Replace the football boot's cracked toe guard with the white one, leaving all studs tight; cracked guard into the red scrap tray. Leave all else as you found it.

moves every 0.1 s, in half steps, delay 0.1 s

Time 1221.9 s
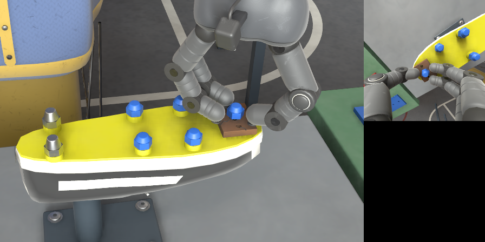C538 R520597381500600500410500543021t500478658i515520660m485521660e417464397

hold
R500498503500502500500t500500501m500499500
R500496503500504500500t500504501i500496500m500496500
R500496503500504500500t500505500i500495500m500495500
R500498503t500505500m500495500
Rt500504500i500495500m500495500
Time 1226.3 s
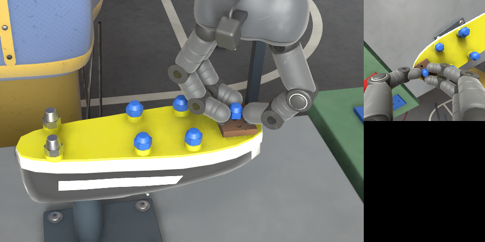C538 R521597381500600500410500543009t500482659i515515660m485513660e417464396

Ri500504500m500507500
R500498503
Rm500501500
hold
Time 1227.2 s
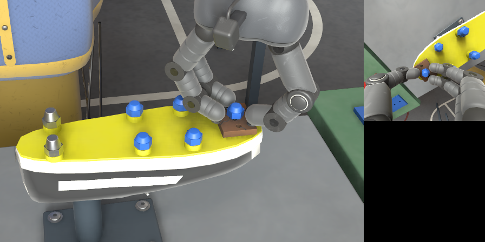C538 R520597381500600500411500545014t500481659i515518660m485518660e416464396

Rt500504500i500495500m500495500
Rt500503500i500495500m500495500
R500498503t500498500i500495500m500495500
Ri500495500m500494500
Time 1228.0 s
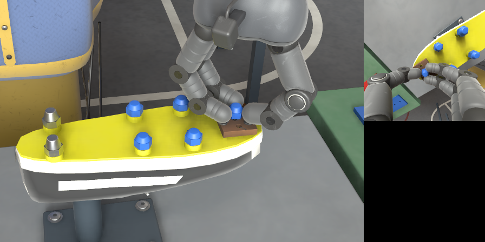C538 R520597381500600500411500545006t500483659i515512660m485510661e416464396

R502498501500496500500t500503499i500497499m500498499
R500498503498496499500t500499500i500499500m500499500
Rt500497501i500501501m500501501
Rt500496500i500503500m500502500
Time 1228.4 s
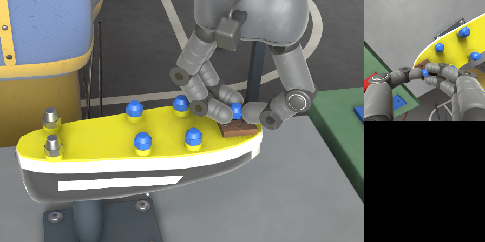C538 R521597381501600500410501543006t500483658i515511660m485511661e416464396

Rt500495500i500504500m500504500
Rt500495500i500505500m500505500
Ri500508500m500510500
Rt500499500m500510500
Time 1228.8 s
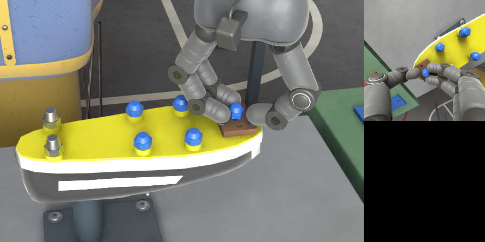C538 R521597381501600500410501543015t500478658i515516660m485515660e416464396

Ri500504500m500508499
Ri500501500m500502500
Rm500498500
hold
R500496500500504500500
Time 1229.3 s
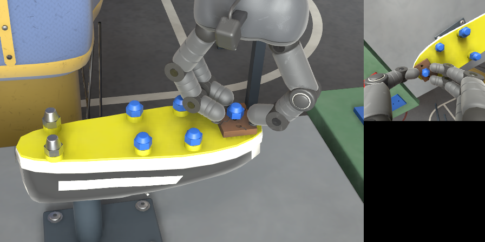C538 R521597381501600500410501543021t500478658i515521660m485521660e416464396

R498496499500508500500t500504500i500496500m500496500
Rt500505500i500495500m500495500
R499498502500502500500i500495500m500495500
Rt500503500i500495500m500495500
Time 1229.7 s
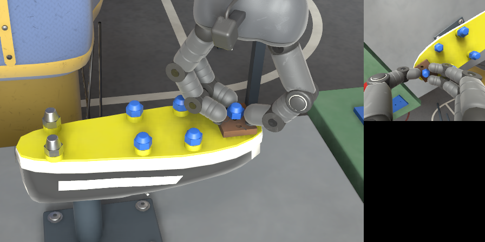C538 R521597380501600500411501546014t500482658i515517660m485517660e416464396

Rt500503500i500495500m500495500
Rt500503500i500495500m500495500
Rt500504500i500495500m500494500
Rt500499500i500495500m500494499
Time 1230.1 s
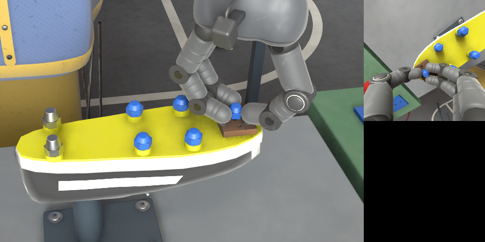C538 R521597380500600500411501546006t500484659i515512660m485513661e416464396

Rt500500499i500499500m500497499
R500500503500496500500t500502499i500499499m500498498
R500500503500494500500t500505498i500498498m500497497
Rt500504498m500497498
R500498503500498500500t500500499i500499500m500499500
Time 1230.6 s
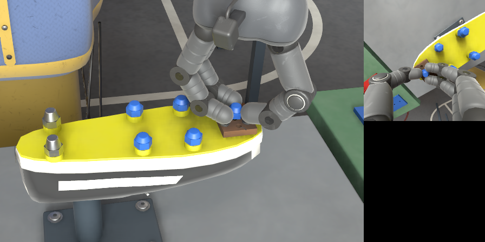C538 R520597381501600500410501544004t500485659i515510660m485512661e416464396

R500498503500498500500t500498500i500501501m500501501
Rt500497501i500503501m500502501
Rt500496500i500504500m500504500
Rt500495500i500505500m500505500
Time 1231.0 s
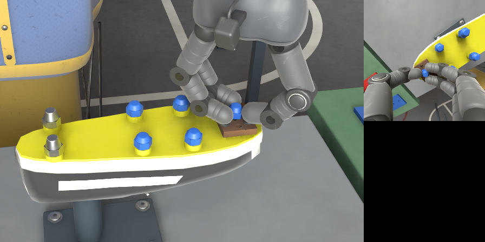C538 R520597381501600500410501543007t500483658i515511661m485513661e416464396

Rt500495500i500511499m500509499
Rt500498500i500508499m500506499
Ri500505500
Ri500501500
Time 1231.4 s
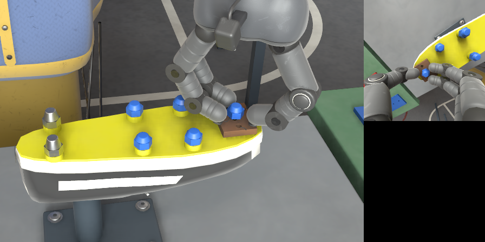C538 R521597381500600500410500543021t500478659i515521660m485521660e416464396

hold
Rm500499500
R499498502499504502500
R499498502499506502500t500504500i500496500m500496500
R500498503500506500500t500505500i500495500m500495500
Ri500495500m500495500
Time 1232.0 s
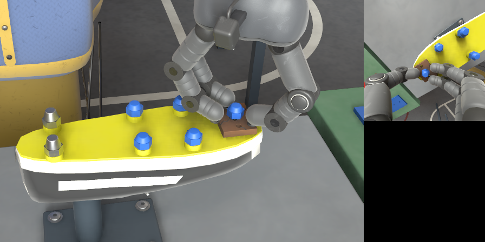C538 R520597381500600499411500545019t500479658i515520660m485520660e417464396

Rt500503500i500495500m500495500
Rt500503500i500495500m500495500
Rt500503500i500495500m500495500
Rt500499500i500495500m500495500
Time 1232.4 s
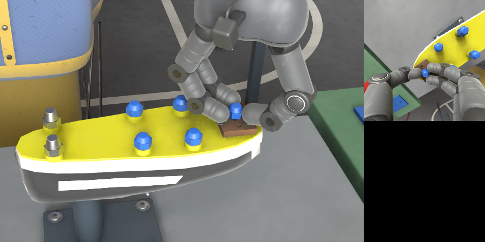C538 R521597381500600500411500546008t500484659i515514660m485514660e416464396

Ri500495500m500501500
R499498502500498500500t500500499i500500499m500499499
R500498500500496500500t500503499i500499499m500498499
R502498501500496500500t500505498i500499498m500496498e505498507
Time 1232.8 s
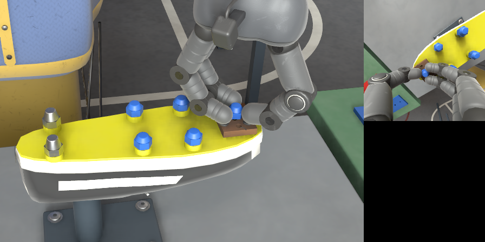C538 R520597381500600500411500545006t500484658i515511660m485512660e416464396

R500498503500496500500t500503499i500499499m500497499
R499498502500496500500t500499500i500499500m500499500
Rt500497500i500501500m500501500
Rt500496500i500502500m500503500
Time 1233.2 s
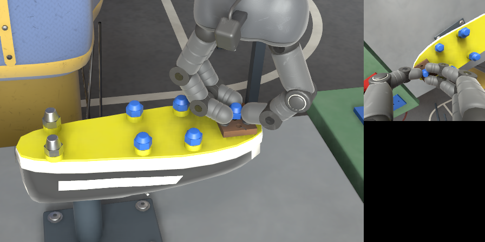C538 R520597381500600500410500543005t500484658i515511660m485512660e417463397

Rt500496500i500504500m500504500
Rt500495500i500505500m500505500
Rt500497500i500508500m500508500
Rm500507500
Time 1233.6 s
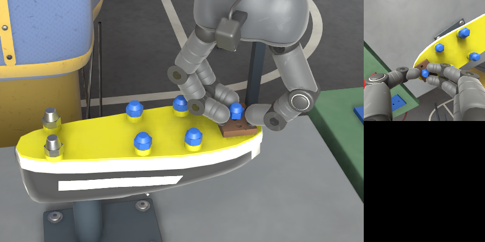C538 R520597380500600500410500543015t500479658i515515660m485516660e417463397

Rm500504500
Rm500501500
Rm500499500
R500498503
R500496503500504500500
R502496504500506500500t500504500i500496500m500496500
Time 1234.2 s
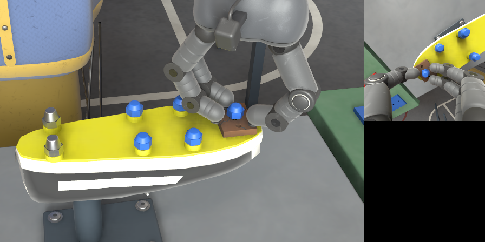C538 R520597380500600500410500543021t500478658i515521660m485521660e417463397

R500498503t500505500i500495500m500495500
R500500503500502500500i500495500m500495500
Rt500504500i500495500m500495500
Rt500503500i500495500m500495500
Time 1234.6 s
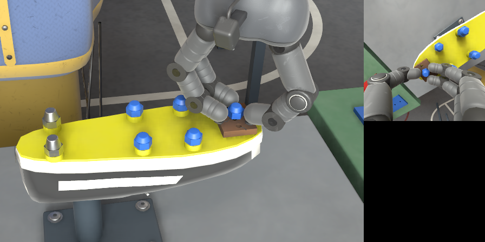C538 R521597381500600500411500545012t500482658i515517660m485516660e417464396

Rt500503500i500495500m500495500
Rt500504500i500495500m500494500
Rt500499500i500501500m500494500
R499498502500498500500t500500499i500499499m500499499
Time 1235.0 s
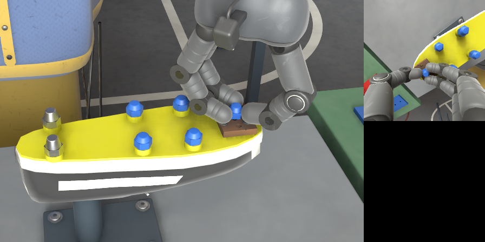C538 R521597381500600500411500546004t500485659i515512661m485511661e417464396

R499498502500496500500t500502498i500497498m500498498
R500498503498496499500t500504497i500496498m500498497
R500498503498496499500t500502499i500498499m500499499
Rt500501500i500500499
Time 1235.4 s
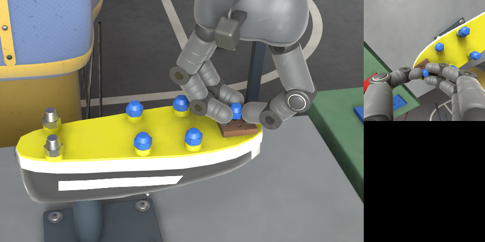C538 R521597381501600500410501544004t500485658i515512660m485510660e416463397

Rt500498501i500502501m500501501
Rt500497500i500503500m500503500
Rt500496500i500504500m500504500
Rt500495500i500505500m500505500
Rt500496500i500507500m500509500
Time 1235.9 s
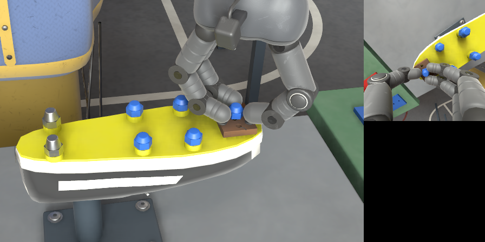C538 R521597381501600500410501543010t500482659i515514660m485513660e416463397

Ri500505500m500507500
Rm500504500
hold
hold
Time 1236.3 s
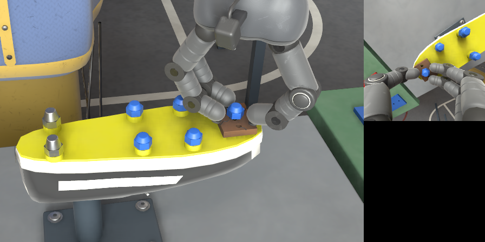C538 R521597381501600500410501543021t500478658i515521660m485521661e416463397

R500498500500504500500
R500498500500506500500t500505500i500496500m500495499
Rt500506500i500495500m500494499
R499498502499502502500i500495500
Rt500504500i500495500m500495500
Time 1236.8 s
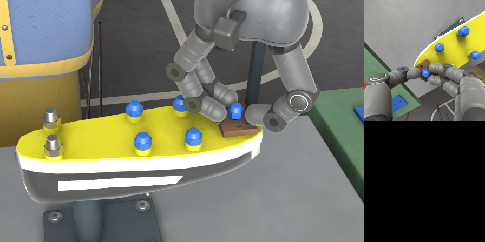C538 R521597380501600500411501545014t500481659i515518660m485517660e416464396

Rt500503500i500495500m500495500
Rt500503500i500495500m500495500
Rt500498500i500495500m500495500
Ri500495500m500494500
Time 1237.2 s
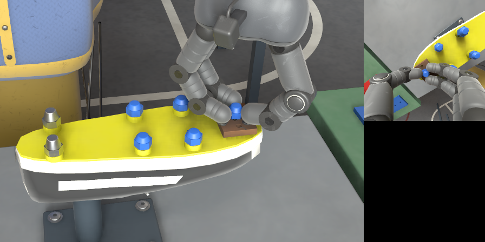C538 R521597380500600499411500546006t500485659i515512660m485513660e417463397

R500498503500498500500t500500499i500499499m500499499
R502498501500496500500t500504498m500499498
R502498501500496500500t500506498i500498498m500498498
R500498503500496500500t500504498
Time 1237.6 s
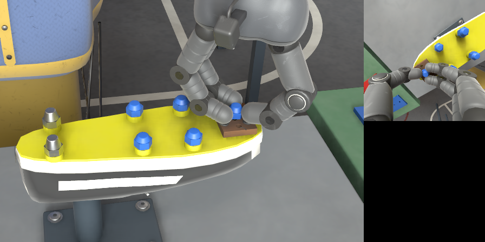C538 R521597381500600499410500544004t500485658i515511660m485512660e417463397

R499498502t500499500i500499500m500499500
Rt500497500i500501500m500500501
Rt500496500i500502500m500502500
Rt500495500i500504500m500504500
Rt500495500i500505500m500505500
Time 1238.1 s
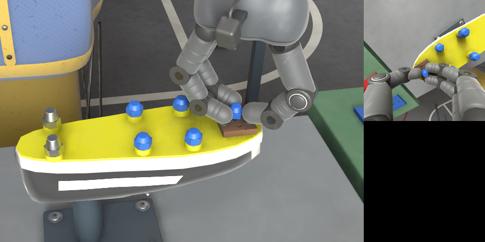C538 R521597381500600500410500543008t500482658i515512660m485513661e417463397

Rt500496500i500509500m500509500
Rt500498500i500506500m500508499
Rm500504499
hold
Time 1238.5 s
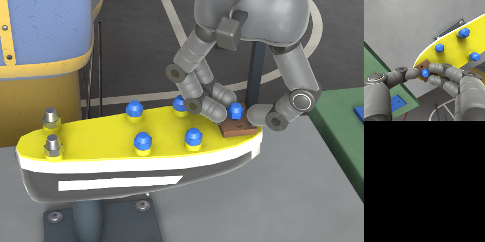C538 R521597380500600500410500543021t500478658i515520660m485521660e417463397

Rm500499500
Rt500501500
R500498503500502500500m500499500
R499498504500504500500t500505500i500495500m500496500
R499498504500504500500m500495500
Rt500504500i500495499m500495500
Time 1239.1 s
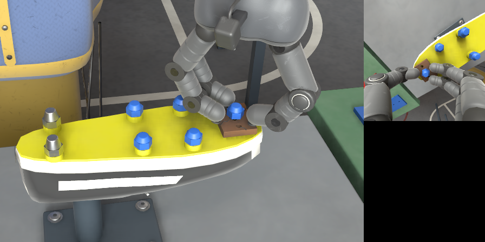C538 R520597381500600500411500545016t500480658i515518660m485519660e417463397

Rt500503500i500495499m500495500
Rt500503500i500495500m500495500
Rt500503500i500495500m500495500
Rt500498500i500495500m500495500
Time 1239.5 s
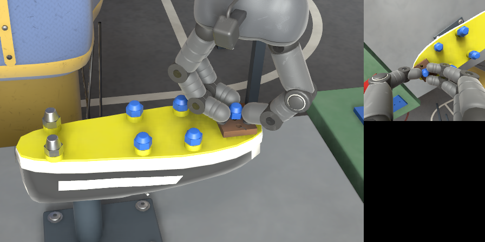C538 R521597381500600500411500545008t500483658i515513660m485514660e417463397

Ri500501500m500495500
Rt500500499i500499500m500498500
R502498501500498500500t500503499i500498499m500499499
R502498501500496500500t500505498i500497498m500498498
R502498501500496500500t500503499i500498499m500499499
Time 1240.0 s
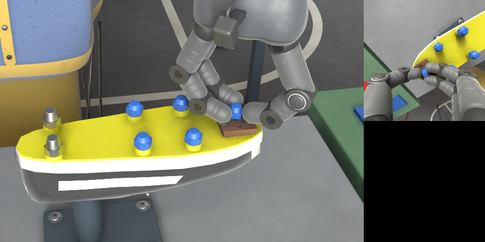C538 R520597381500600500410500545006t500483658i515511660m485510661e417463397

Rt500499500i500499500m500499500
Rt500497500i500501500m500501500
Rt500496500i500503500m500502500
Rt500495500i500504500m500503500
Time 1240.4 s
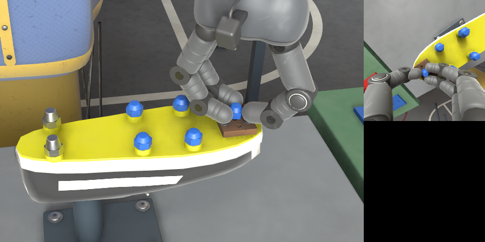C538 R521597381500600500410500543006t500483658i515512660m485511661e417463397

Rt500495500i500505500m500504500
Ri500509500m500510500
Rt500499501i500506500
Rm500505500
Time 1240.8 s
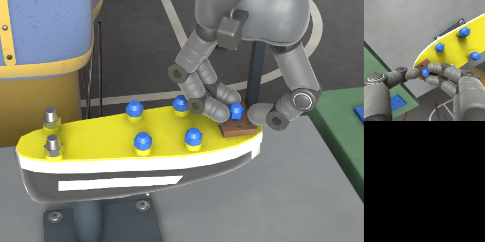C538 R521597381500600500410500543019t500477658i515519660m485518660e417463397

hold
R499498502t500501500
hold
Rm500499500
hold
R499498502500504500500
Rt500505500i500495500m500495500
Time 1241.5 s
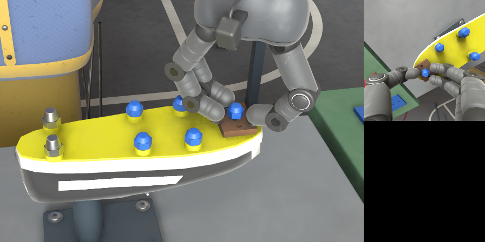C538 R521597381500600500410500543020t500478659i515521660m485521660e417463397

R499498502500504500500m500495500
Ri500495500m500495500
Rt500503500i500494500m500494500
Rt500503500i500495500m500495500
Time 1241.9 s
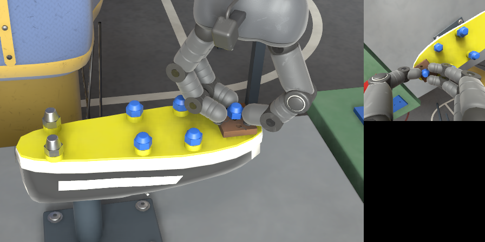C538 R520597380500600500411500546011t500483659i515516660m485516660e416464396

Rt500500499i500494500m500494500
Rt500498499i500494499m500494499
R500498503500498500500t500500499i500499499m500499499
Rt500503499i500500499m500498498
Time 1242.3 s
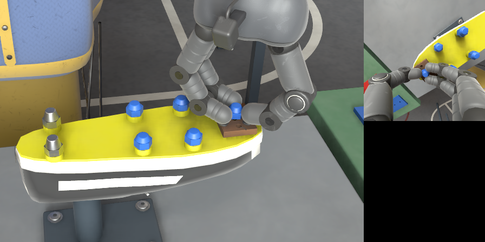C538 R520597381500600500411500546006t500483659i515510661m485511661e417464396

R502498501500496500500t500505498i500498498m500497497
Rt500504499m500497498
R499498502498498499500t500501499i500499499m500499499
R499498502498498499500t500499500i500500501m500500501
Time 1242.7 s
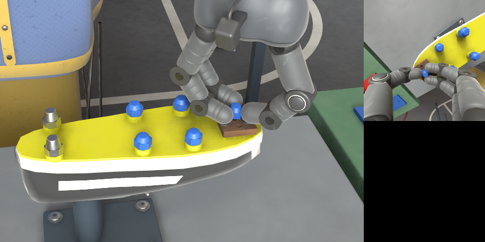C538 R521597381500600500410500543004t500485658i515510660m485511660e416463397

Rt500497500i500502500m500502500
Rt500496500i500503500m500503500
Rt500495500i500505500m500505500
Rt500494500i500509500m500509500
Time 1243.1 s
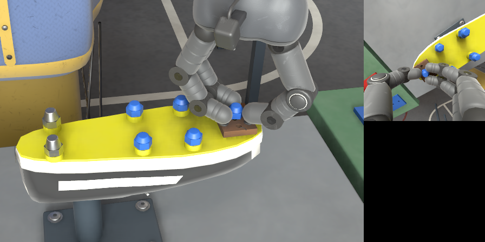C538 R520597381500600500410501543010t500481658i515512660m485513660e416463397

Rt500498500m500509500
Rm500506500
Rm500501500
hold
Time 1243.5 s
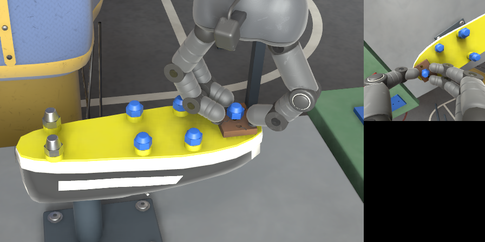C538 R520597381500600500410500543021t500478658i515521660m485522660e416463397

hold
R500498503500504500500m500499500
R500496503500508500500t500504501i500496500m500496500
Rt500505501i500495500m500495500
R500498503500502500500i500495500m500495500
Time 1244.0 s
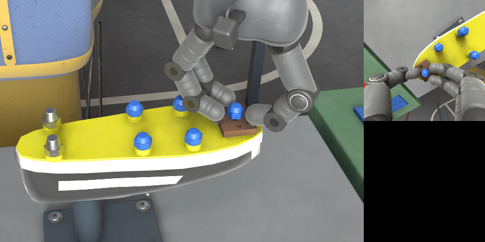C538 R520597381500600500411500546017t500480659i515519660m485519660e416464396

Rt500504500i500495500m500495500
Rt500503500i500495500m500495500
Rt500503500i500495500m500495500
Rt500498500i500495500m500495500
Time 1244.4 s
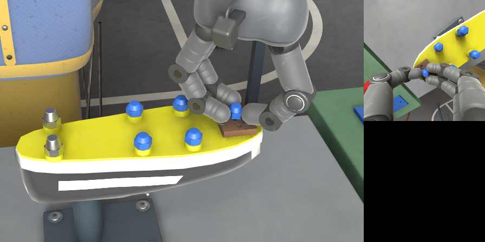C538 R521597381500600500411500546007t500484659i515513660m485513660e416464396

Rt500498499i500495500m500500499
R500498503500498500500t500501499i500499499m500499499
R502498501500496500500t500504498i500499498m500498498
R502498501500496500500t500505498i500498498m500497499
R500498503500496500500t500503499i500498499
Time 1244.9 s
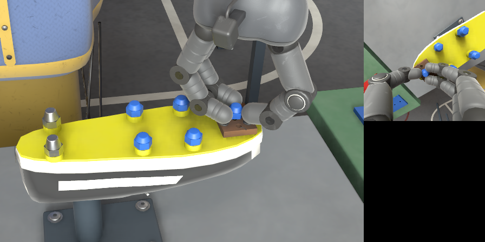C538 R521597381500600500410500545005t500484658i515511660m485512660e416464396

R500498503500496500500t500499500i500499500m500499500
Rt500498500i500501500m500501500
Rt500496500i500502500m500503500
Rt500496500i500504500m500504500
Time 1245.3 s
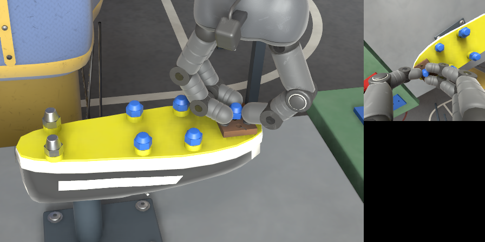C538 R521597381500600500410500543006t500484659i515512660m485512660e416464396

R499498502t500495500i500505500m500505500
Ri500509500m500507500
Ri500507500
Ri500504500
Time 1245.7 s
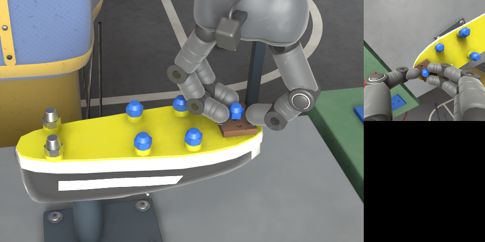C538 R521597381500600500410500543016t500478659i515517660m485517660e416464396

Rm500501500
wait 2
R500498503500504500500
R500498503500506500500t500505500i500496500m500496500
R500498503500506500500i500495500m500495500
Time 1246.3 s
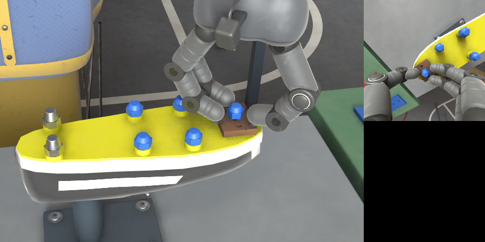C538 R521597381500600500410500544021t500478658i515521660m485521660e416464396

Rt500505500i500495500m500495500
Rt500503500i500495500m500495500
Rt500503500i500495500m500495500
Rt500503500i500495500m500495500
